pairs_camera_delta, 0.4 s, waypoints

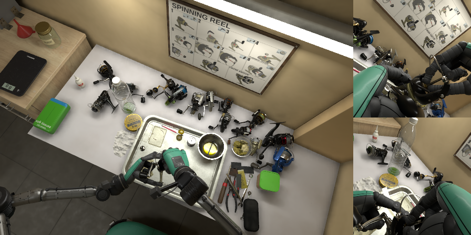R -42 164 823, -27 31 91, -23 -94 25, 0, tips 14 38 123, 16 55 124, 6 44 66, -10 41 59, -21 41 53. L -56 199 853, 99 16 0, -15 92 -36, 81, tips 14 2 124, 22 -94 126, 5 -95 125, -10 -43 55, -22 -42 51. Base. Camera 1039, 0 -36 -93

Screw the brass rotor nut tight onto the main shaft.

R: position x=-1 y=+0 z=+3 rotation rx=-7.7 ry=+9.7 rz=+26.9 thumb thumb_x=+4 thumb_y=+4 thumb_z=+0 index index_x=+0 index_y=-2 index_z=-1 middle middle_x=+0 middle_y=+0 middle_z=-1 ring ring_x=+0 ring_y=+0 ring_z=+0 little little_x=+0 little_y=+0 little_z=+0 | L: position x=+0 y=-1 z=-2 rotation rx=+0.5 ry=+0.0 rz=-0.1 grip=-15 thumb thumb_x=+5 thumb_y=-43 thumb_z=-4 index index_x=+1 index_y=+25 index_z=+0 middle middle_x=+0 middle_y=+18 middle_z=-2 ring ring_x=+0 ring_y=+0 ring_z=+0 little little_x=+0 little_y=+0 little_z=+0 | base forward=+0 left=+0 turn_left=+0.0
